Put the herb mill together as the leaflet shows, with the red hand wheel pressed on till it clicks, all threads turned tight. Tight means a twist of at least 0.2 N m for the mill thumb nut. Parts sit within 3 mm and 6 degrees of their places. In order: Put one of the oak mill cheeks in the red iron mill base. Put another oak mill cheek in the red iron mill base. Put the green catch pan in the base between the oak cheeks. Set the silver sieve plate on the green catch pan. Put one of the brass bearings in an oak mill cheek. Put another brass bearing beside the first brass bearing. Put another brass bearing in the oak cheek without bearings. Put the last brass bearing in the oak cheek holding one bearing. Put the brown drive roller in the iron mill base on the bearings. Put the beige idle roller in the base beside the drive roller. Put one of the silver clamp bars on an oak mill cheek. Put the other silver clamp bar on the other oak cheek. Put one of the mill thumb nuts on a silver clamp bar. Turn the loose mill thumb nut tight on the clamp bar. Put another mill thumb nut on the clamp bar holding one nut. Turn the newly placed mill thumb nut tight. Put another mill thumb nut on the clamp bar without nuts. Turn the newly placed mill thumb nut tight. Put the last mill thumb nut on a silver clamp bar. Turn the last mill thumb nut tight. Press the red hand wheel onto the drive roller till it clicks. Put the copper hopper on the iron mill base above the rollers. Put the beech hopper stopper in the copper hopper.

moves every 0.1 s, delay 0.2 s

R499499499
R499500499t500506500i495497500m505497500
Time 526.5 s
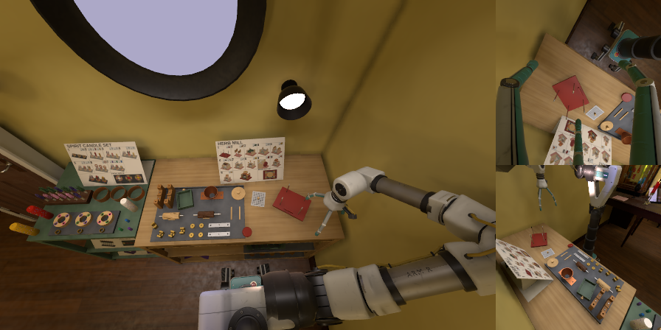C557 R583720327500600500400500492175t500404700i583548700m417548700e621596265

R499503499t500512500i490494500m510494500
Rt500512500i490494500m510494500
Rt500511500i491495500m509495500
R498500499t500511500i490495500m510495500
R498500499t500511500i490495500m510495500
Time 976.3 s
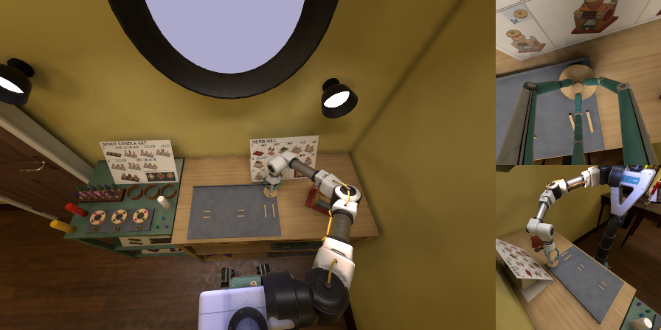C557 R535784388500600500576500434027t500481700i518510700m482511699e593681327

Rt500500499i500499500m504497500
Rt500505498i494496498m505497498
Rt500513495i485491494m514492494
Rt500520492i476487489m522488490
Rt500520493i475486489m523487490
Rt500519493i475485489
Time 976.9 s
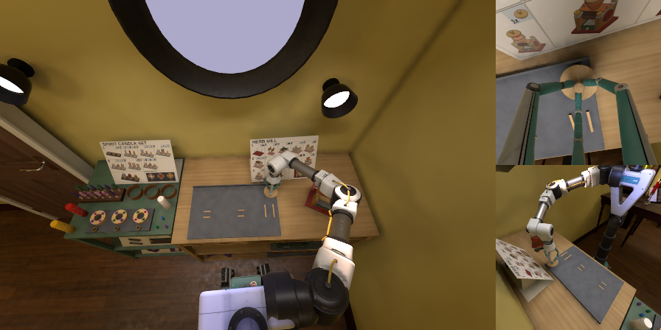C557 R535784388500600500576500434019t500486699i515508700m486508699e593681327

Rm523486490
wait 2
R499490499
R500480499
R503466498
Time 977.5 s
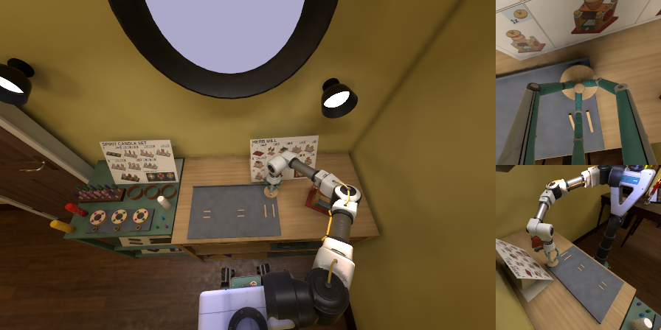C557 R535784388500600500576500434017t500487699i514509699m487508699e593681327

R509455497
R521446494
R536442491e537468482
R553447487500500500500
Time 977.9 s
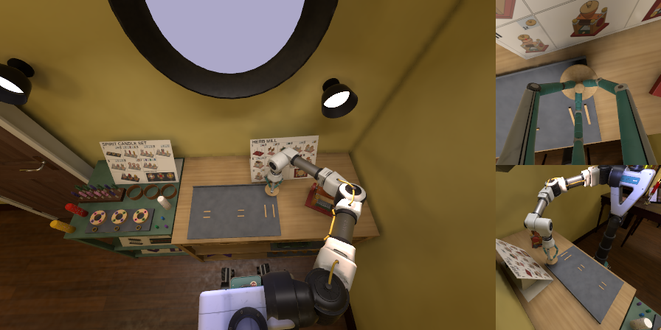C557 R536774388500600501576500434017t500487698i514509699m487508699e596678327

R566453484
R574460482500500500500
R578463482501500500500
R580465481
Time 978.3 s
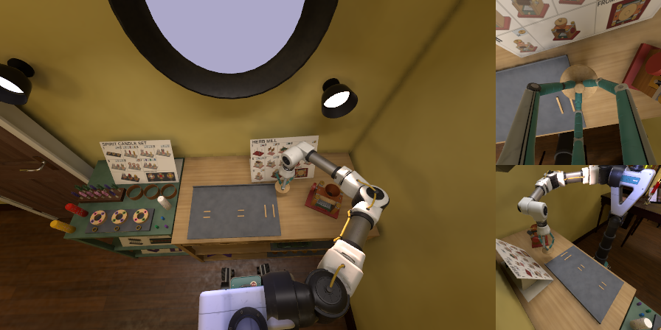C557 R552759385500600501575501434017t500487698i514509699m487508699e609668320

R580465482501501499500t500517494m524487489
R580466482
R579466482
R575467483
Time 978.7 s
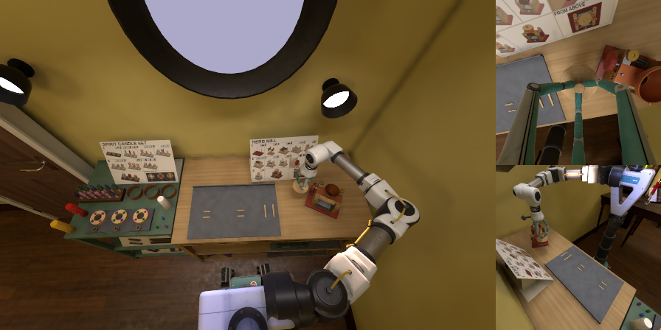C557 R577748380500600503575502434017t500487699i514509699m487508699e623663305

R571469483
R564474485501500499500
R557480486
R545494489
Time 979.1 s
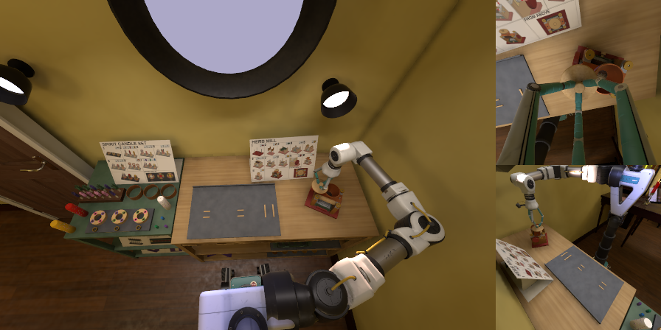C557 R600739375500600503575502434017t500487699i514509699m487508699e631658291

R533507492
R519516495
R509518497
R503513498
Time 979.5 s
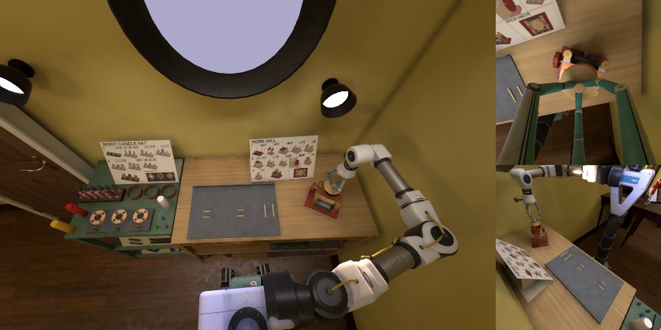C557 R614737372501600504575502434017t500487699i514509699m487508699e635657283

hold
hold
Ri475484488
hold
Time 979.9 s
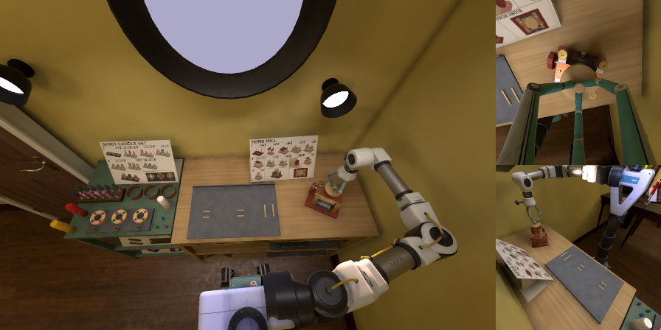C557 R616742372501600503575501434017t500487699i514509699m487508699e635658283

hold
hold
R498500499500501499500
R498501500
R498504500
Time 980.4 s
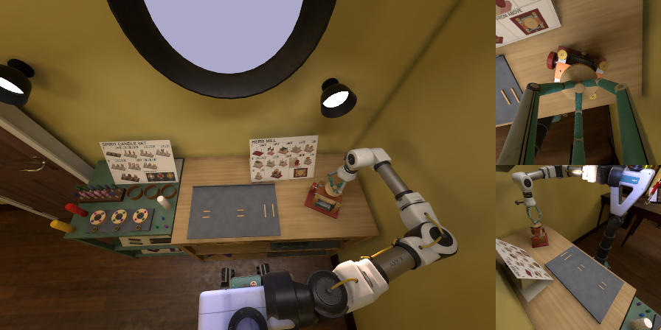C557 R616742372501600503575501434017t500487699i514508699m487508699e635658283

R498505499
R498506499
R498506498
hold
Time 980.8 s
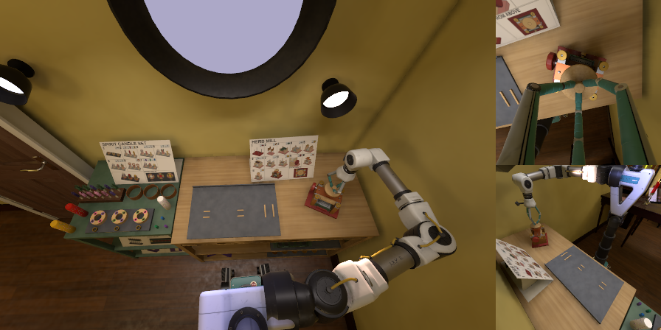C557 R616743372502600503574501433017t500487699i514508699m487508699e635658283

R499502498
hold
hold
Rt501516495i474485488
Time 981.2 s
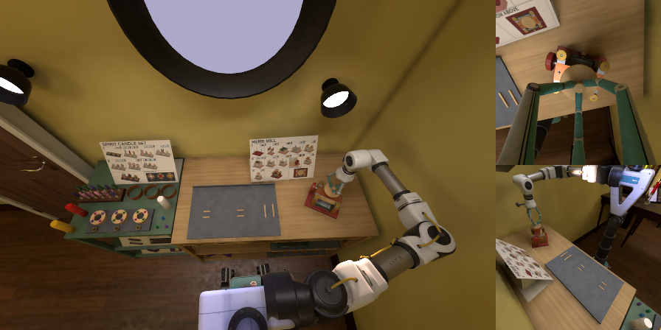C557 R615745372502600503574501433017t500487699i514508699m487508699e635659283

hold
Rt500513496i479488491m519490492
Rt500505498i492495497m507496497
Rt500500499i501500500m500501500
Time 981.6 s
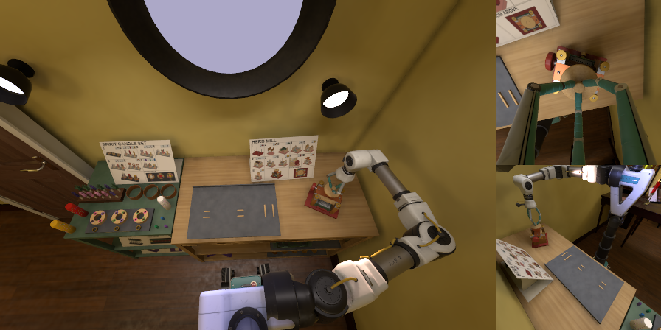C557 R616745372502600503574501433017t500487699i514508699m487508699e635659283

Rt500499500i501501500m499501500
Rt500499500i501501500m499501500
Rt500498500i501501500m498501500
Rt500494500i504502500m496502500
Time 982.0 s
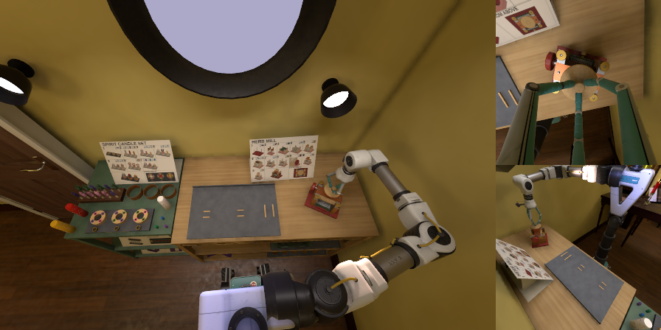C557 R616745372502600503574501433021t500485699i516509700m485509699e635659283

Rt500490500i507504500m493504500
Ri505503500
hold
Rt500498501
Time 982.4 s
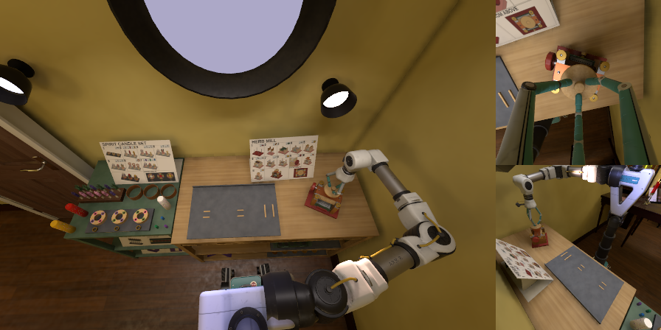C557 R616745372502600503574501433035t500477699i521512700m480512699e635659283

Rm499500501
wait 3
R498491499t500496500i504502500m496502500e500494502
R498483499t500490500i509505500m491505500e500494500
R496471498
R493464494
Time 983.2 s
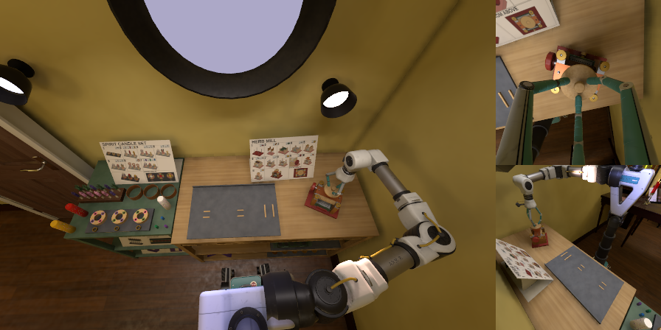C557 R615745372502600503574501433041t500473700i523514700m477514700e635659283

R482460487
R471460478
R462462472
R458466469
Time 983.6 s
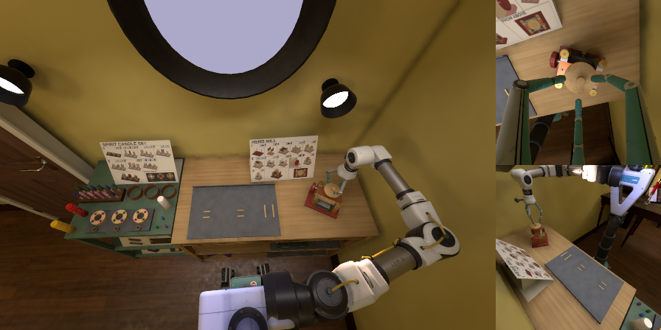C557 R614736371502600504574501433060t500464700i531518700m468518700e635656282

R460470470
R463474473
R468478477
R473481480
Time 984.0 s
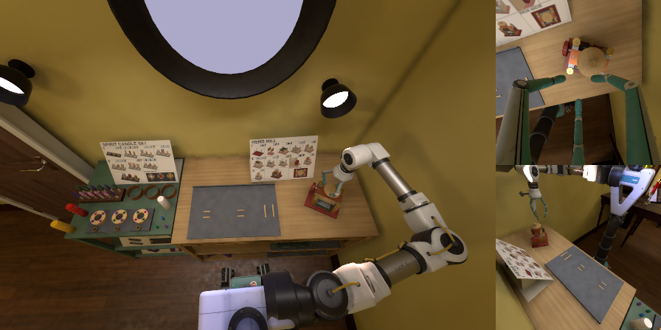C557 R602726363502600504574501433060t500464700i531518700m468519700e637654278

R478485484
R483488487
hold
hold
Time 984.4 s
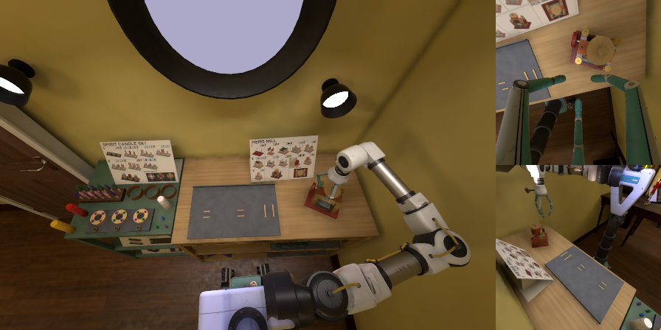C557 R594720356502600504574501433060t500464700i531518700m468519700e637654278

hold
R498498498
hold
hold
